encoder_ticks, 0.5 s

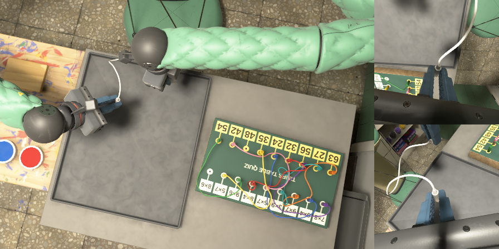R joints 98 53 -96 115 -45 68 -69, 624 -112 220, -38 59 -71, 85 53 -1, 11. L joints 108 33 -99 128 -81 88 -19, 555 30 212, 5 12 -99, -92 38 0, 11. Torso joints 579. Base. Camera 801 87 1137, -13 0 -99, -1 100 0
3158,2654,952,3356,1535,2827,1260,11,3278,2420,918,3503,1130,3051,1831,11,579,0,0,2048

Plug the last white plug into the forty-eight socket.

3130,2512,962,3220,1550,2726,1310,0,3209,2660,967,3460,1185,2891,1793,0,579,0,0,2048
